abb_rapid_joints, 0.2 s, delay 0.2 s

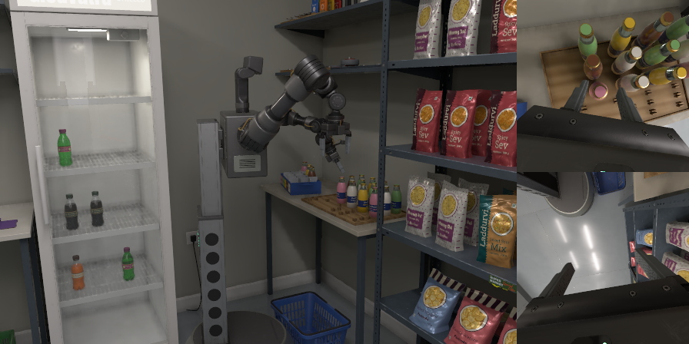R joints 148 40 -125 128 -69 37 -115, 398 -289 1203, -1 0 -100, 96 28 -1, 110. L joints 97 49 -107 98 -54 -16 -54, 643 338 996, 49 -8 -87, -16 -99 0, 52. Torso joints 788. Base. Camera -184 -2096 1499, 14 97 -20, 99 -15 -2
T_ROB_R: MoveAbsJ [148.1,40.2,-125.3,128.3,-68.8,37.0,-114.9], vmax, fine, tool0;
T_ROB_R: g_MoveTo 110.0;
T_ROB_L: MoveAbsJ [96.7,48.5,-106.9,97.6,-54.1,-15.8,-53.6], vmax, fine, tool0;
T_ROB_L: g_MoveTo 51.8;
Set_torso [787.7];
Set_base [0.0,0.0,0.0];

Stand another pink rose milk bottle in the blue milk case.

T_ROB_R: MoveAbsJ [148.0,40.2,-125.3,128.2,-68.8,37.0,-114.9], vmax, fine, tool0;
T_ROB_L: MoveAbsJ [95.7,48.5,-107.0,97.2,-53.1,-16.3,-54.2], vmax, fine, tool0;
